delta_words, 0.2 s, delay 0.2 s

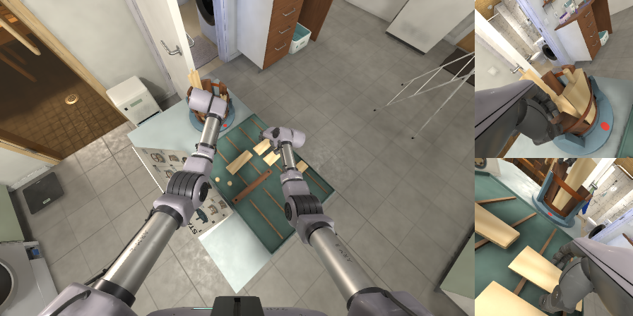R 160 831 408, 0 100 0, -64 0 77, 58, tips 15 10 124, 24 83 125, 5 84 125, -11 40 66, -27 38 59. L -140 672 513, -1 100 2, 21 3 -98, 10, tips 15 -33 124, 21 -58 125, 5 -58 125, -12 -43 56, -28 -40 51. Base. Head 0 69. Camera 856, 0 93 36, 100 0 0

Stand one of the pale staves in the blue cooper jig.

R right 0 close 1t500500500i500500500m500500500r500500500l500500500 L right 8 away 11 tipnear 3 ccw 2 tipleft 7 close 10t502487496i500506498m500508496r500499500l500500500 B500500500
